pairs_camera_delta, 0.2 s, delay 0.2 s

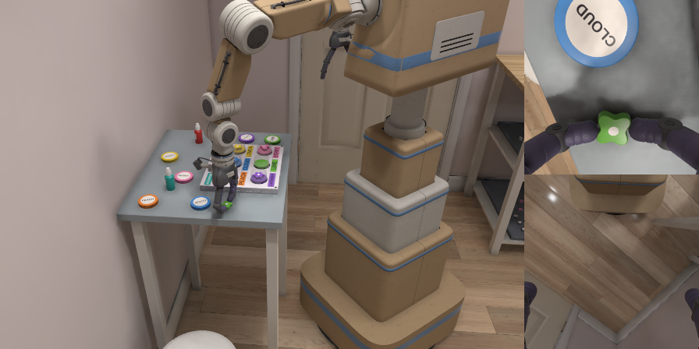R 280 -379 1716, 3 85 53, -84 30 -44, 126, tips 0 -74 146, 0 74 147. L -97 90 1288, 2 84 54, 34 -52 79, 23, tips 0 21 130, 0 -18 130. Base. Camera 1559, -2 -84 -54

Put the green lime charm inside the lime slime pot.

R: position x=+0 y=+0 z=+0 index index_x=+0 index_y=+0 index_z=+0 | L: position x=+17 y=-60 z=+2 rotation rx=-0.1 ry=-5.5 rz=-3.6 grip=-15 thumb thumb_x=+0 thumb_y=-2 thumb_z=+0 index index_x=+0 index_y=+2 index_z=-1
